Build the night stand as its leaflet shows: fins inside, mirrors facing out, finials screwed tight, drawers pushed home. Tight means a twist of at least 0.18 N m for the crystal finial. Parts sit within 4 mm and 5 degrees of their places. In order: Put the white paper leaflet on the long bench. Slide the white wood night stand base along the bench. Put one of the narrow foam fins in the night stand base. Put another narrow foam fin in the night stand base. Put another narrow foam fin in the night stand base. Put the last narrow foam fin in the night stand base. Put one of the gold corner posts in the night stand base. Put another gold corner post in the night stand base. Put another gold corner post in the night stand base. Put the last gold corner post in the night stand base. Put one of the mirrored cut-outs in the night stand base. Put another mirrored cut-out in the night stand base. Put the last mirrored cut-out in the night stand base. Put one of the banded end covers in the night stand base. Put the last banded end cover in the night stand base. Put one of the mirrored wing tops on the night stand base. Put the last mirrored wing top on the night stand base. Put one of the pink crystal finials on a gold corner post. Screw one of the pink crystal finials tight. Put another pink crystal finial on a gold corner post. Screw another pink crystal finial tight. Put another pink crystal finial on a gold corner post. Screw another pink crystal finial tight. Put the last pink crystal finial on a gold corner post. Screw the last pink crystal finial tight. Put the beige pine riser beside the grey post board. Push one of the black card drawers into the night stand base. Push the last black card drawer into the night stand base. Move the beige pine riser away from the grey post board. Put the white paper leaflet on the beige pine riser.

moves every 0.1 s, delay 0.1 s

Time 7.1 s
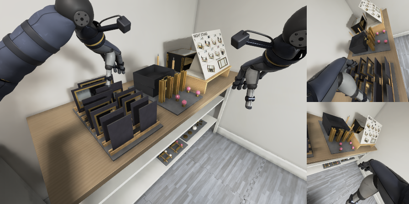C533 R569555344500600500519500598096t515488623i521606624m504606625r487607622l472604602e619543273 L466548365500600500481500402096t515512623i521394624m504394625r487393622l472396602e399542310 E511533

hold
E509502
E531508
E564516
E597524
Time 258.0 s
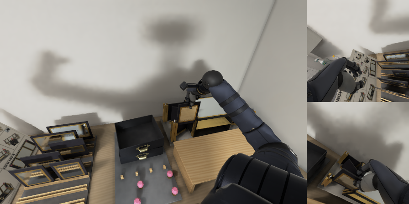C535 R547608394500600501485499599000t515539625i524553626m506555625r490543556l478542551e595598314 L366578327495600503575506434017t515469625i524437626m506437626r490460566l478461559e382543229 E457535

R500522500e502508491
R500528500e501510489
R500532500e499513487
R500535499500500501500e498514486
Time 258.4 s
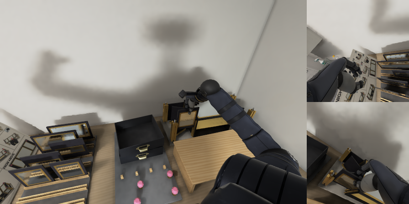C535 R547619394500600501485499599000t514539625i524553626m506555625r490543556l478542551e595602310 L366578327495600503575506434017t515469625i524437626m506437626r490460566l478461559e382543229 E457535

R500535499
R500530500
R500525500
R500519500
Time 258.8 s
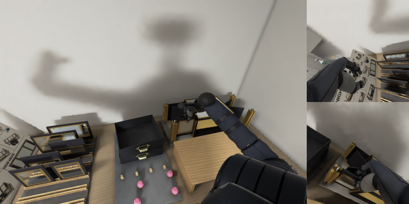C535 R547631394499600501485499599000t514539625i524553626m506555625r490543556l478542551e594606306 L366578327495600503575506434017t515469625i524437626m506437626r490460566l478461559e382543229 E457535

R500515499
R500508499
hold
hold
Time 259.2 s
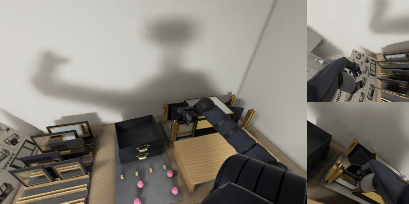C535 R547636394499600501485499599000t514539625i524553626m506555625r490543556l478542551e594608304 L366578327495600503575506434017t515469625i524437626m506437626r490460566l478461559e382543229 E457535

hold
Rt501506498i499497499m500498499
Rt500501500i500500501m500499500
Rt500499500i500502500m500501500
Rt500497500i500503500m500503500
Rt500496500i500505500m500504500
Rt500493500i500508500m500507500r500499502l500499502
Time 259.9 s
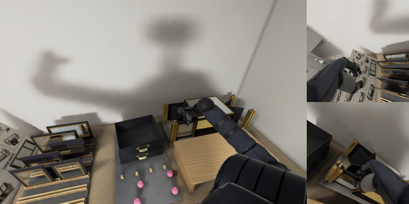C535 R547636394499600501485499599004t514537625i524556626m506557625r490543556l478542551e594608304 L366578327495600503575506434017t515469625i524437626m506437626r490460566l478461559e382543229 E457535

Rt501495500i500506499m500504500r500496504l500498504
Rr500499505l500499503
Rr500499503l501499505
Rr500501504
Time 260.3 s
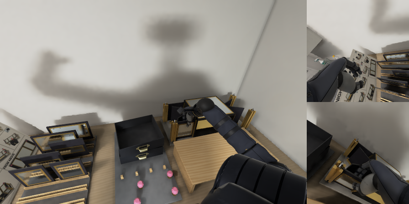C535 R547637394499600501485499599017t515531625i524563625m506562625r490541560l478540554e594608304 L366578327495600503575506434017t515469625i524437626m506437626r490460566l478461559e382543229 E457535

R500496500l501499504
R500488500m500501500r500500503l500500502
R500479500
R500472500r500500502
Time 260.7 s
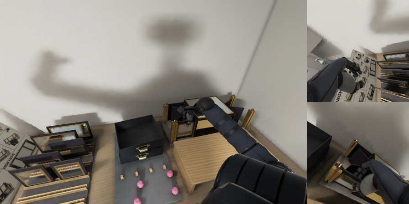C535 R547633394499600501485499599017t515531625i524563625m506563625r490541564l479539559e594607305 L366578327495600503575506434017t515469625i524437626m506437626r490460566l478461559e382543229 E457535

R500471500r500499501
R500476500r500499501
R500484500
hold
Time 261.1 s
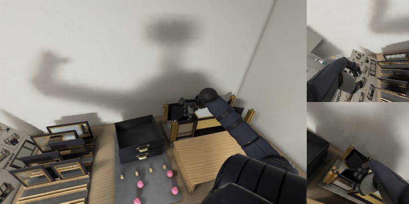C535 R547622394499600501485498599018t515531625i524563625m506563625r490540566l478539559e595604308 L366578327495600503575506434017t515469625i524437626m506437626r490460566l478461559e382543229 E457535

hold
hold
R500491500
R500481500
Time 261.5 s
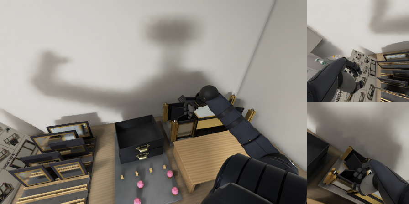C535 R547622394499600501485499599018t515531625i524563625m506563625r490540566l478539559e595604308 L366578327495600503575506434017t515469625i524437626m506437626r490460566l478461559e382543229 E457535

R500470500
R501465499
R500468500e503483512
R500477500
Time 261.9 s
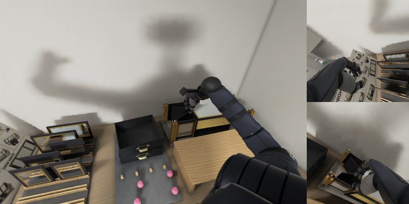C535 R547608394499600502485498599018t515531625i524563625m506563625r490540566l478539559e596597314 L366578327495600503575506434017t515469625i524437626m506437626r490460566l478461559e382543229 E457535

R500488500
R500496500
hold
hold
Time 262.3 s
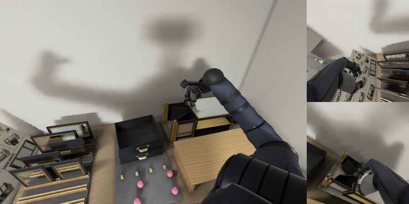C535 R547604394499600501485499599018t515531625i524563625m506563625r490540566l478539559e596596315 L366578327495600503575506434017t515469625i524437626m506437626r490460566l478461559e382543229 E457535

B500500504
B500500515
B500500532
R498499499 L498500498 B500500548
R496499499 B500500560
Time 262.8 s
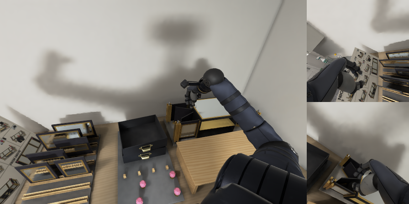C535 R547604394499600501485499599018t515531625i524563625m506563625r490540566l478539559e595596315 L366578327495600502575506434017t515469625i524437626m506437626r490460566l478461559e381543228 E457535

L497500497 B500500567
B500500569
B500500567
B500500560
